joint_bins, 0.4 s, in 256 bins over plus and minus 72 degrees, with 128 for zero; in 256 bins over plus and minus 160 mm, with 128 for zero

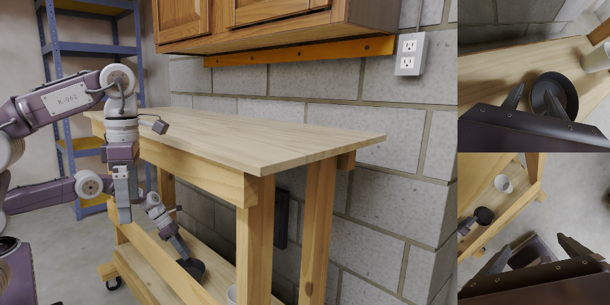R joints 17 9 62 1 110 9, 351 -271 741, 0 1 -100, -43 -90 -1, 110. L joints 2 75 52 48 41 -67, 657 77 318, 35 -48 -80, -57 -79 23, 50. Torso joints 142. Camera 183 -865 1000, 57 78 -24, 81 -59 0

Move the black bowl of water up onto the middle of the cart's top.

128 128 128 128 128 128 255 126 138 118 127 128 131 83 128
